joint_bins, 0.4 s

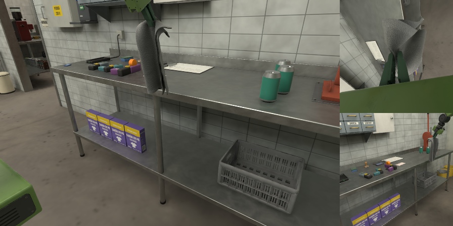R joints 3 12 120 1 16 88, 749 -33 1182, 52 -2 -85, -85 3 -52, 8. Torso joints 620. Camera 81 -566 1210, 74 52 -42, 56 -83 -3

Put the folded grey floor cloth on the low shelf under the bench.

128 127 128 125 127 132 10 114
